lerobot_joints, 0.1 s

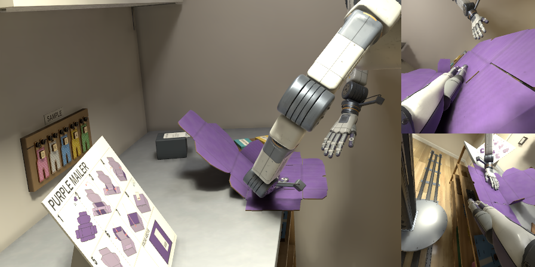R joints -33 78 -49 124 -30 -10 57, 119 -249 802, -8 4 -100, 54 84 -1, 29, tips 55 104 74, 26 143 97, 4 153 102, -18 145 97, -40 122 85. L joints 44 40 -104 79 -10 29 40, 374 73 747, 7 -42 -90, 6 91 -42, 30, tips 55 -105 72, 27 -145 95, 5 -154 101, -18 -145 97, -40 -122 85. Torso joints 815. Base. Camera 248 1558 1335, 21 -95 -23, -98 -19 -8
{"right_j1.pos": -33.0, "right_j2.pos": 78.2, "right_j3.pos": -49.4, "right_j4.pos": 123.8, "right_j5.pos": -30.3, "right_j6.pos": -10.0, "right_j7.pos": 57.3, "right_grip.pos": 30, "right_thumb_x.pos": 55.1, "right_thumb_y.pos": 103.8, "right_thumb_z.pos": 74.3, "right_index_x.pos": 26.5, "right_index_y.pos": 143.1, "right_index_z.pos": 97.1, "right_middle_x.pos": 4.1, "right_middle_y.pos": 153.1, "right_middle_z.pos": 101.7, "right_ring_x.pos": -17.7, "right_ring_y.pos": 144.8, "right_ring_z.pos": 97.2, "right_little_x.pos": -39.8, "right_little_y.pos": 122.4, "right_little_z.pos": 85.2, "left_j1.pos": 44.4, "left_j2.pos": 39.7, "left_j3.pos": -104.3, "left_j4.pos": 78.6, "left_j5.pos": -10.0, "left_j6.pos": 28.8, "left_j7.pos": 39.6, "left_grip.pos": 31, "left_thumb_x.pos": 55.4, "left_thumb_y.pos": -104.8, "left_thumb_z.pos": 72.2, "left_index_x.pos": 27.1, "left_index_y.pos": -145.1, "left_index_z.pos": 94.6, "left_middle_x.pos": 4.7, "left_middle_y.pos": -154.4, "left_middle_z.pos": 101.0, "left_ring_x.pos": -17.9, "left_ring_y.pos": -144.7, "left_ring_z.pos": 97.4, "left_little_x.pos": -39.9, "left_little_y.pos": -122.5, "left_little_z.pos": 84.8, "t1.pos": 815.5, "forward.pos": 0.0, "left.pos": 0.0, "turn_left.pos": 0.0}

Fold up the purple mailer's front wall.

{"right_j1.pos": -34.9, "right_j2.pos": 65.9, "right_j3.pos": -49.5, "right_j4.pos": 121.4, "right_j5.pos": -32.1, "right_j6.pos": -16.5, "right_j7.pos": 56.9, "right_grip.pos": 31, "right_thumb_x.pos": 55.1, "right_thumb_y.pos": 103.8, "right_thumb_z.pos": 74.3, "right_index_x.pos": 26.5, "right_index_y.pos": 143.1, "right_index_z.pos": 97.1, "right_middle_x.pos": 4.1, "right_middle_y.pos": 153.9, "right_middle_z.pos": 100.9, "right_ring_x.pos": -17.8, "right_ring_y.pos": 144.7, "right_ring_z.pos": 97.4, "right_little_x.pos": -40.1, "right_little_y.pos": 122.9, "right_little_z.pos": 85.7, "left_j1.pos": 44.0, "left_j2.pos": 39.2, "left_j3.pos": -104.8, "left_j4.pos": 78.3, "left_j5.pos": -10.7, "left_j6.pos": 26.3, "left_j7.pos": 39.0, "left_grip.pos": 32, "left_thumb_x.pos": 56.4, "left_thumb_y.pos": -99.8, "left_thumb_z.pos": 80.2, "left_index_x.pos": 26.1, "left_index_y.pos": -140.1, "left_index_z.pos": 100.6, "left_middle_x.pos": 3.7, "left_middle_y.pos": -150.4, "left_middle_z.pos": 105.0, "left_ring_x.pos": -17.9, "left_ring_y.pos": -144.5, "left_ring_z.pos": 97.7, "left_little_x.pos": -39.9, "left_little_y.pos": -122.5, "left_little_z.pos": 84.7, "t1.pos": 814.6, "forward.pos": 0.0, "left.pos": 0.0, "turn_left.pos": 0.0}
